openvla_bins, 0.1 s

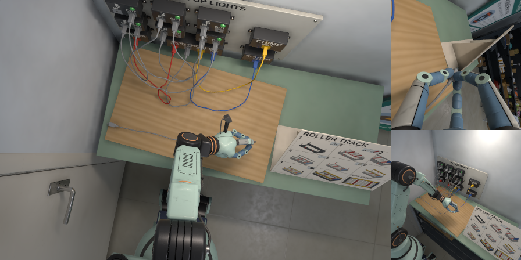R 185 44 994, 84 -4 55, 38 76 -53, 4, tips 0 -14 146, 2 1 140, -10 9 146. Base. Camera 2015, 2 -8 -100

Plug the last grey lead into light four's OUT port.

115 117 120 126 129 117 0 128 129 128 127 128 128 128 128 128 128 128 128
